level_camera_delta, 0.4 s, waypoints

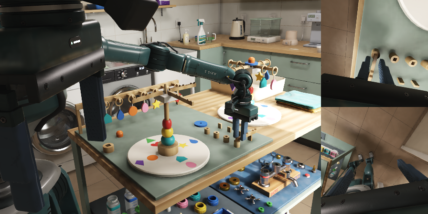R -94 135 247, 0 100 0, -23 0 -97, 110. L 263 470 964, 0 100 0, -60 0 80, 22. Base. Camera 1372, -2 34 94, 100 5 0

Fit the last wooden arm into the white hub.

R500500500 L500504500500500500478 B500500500
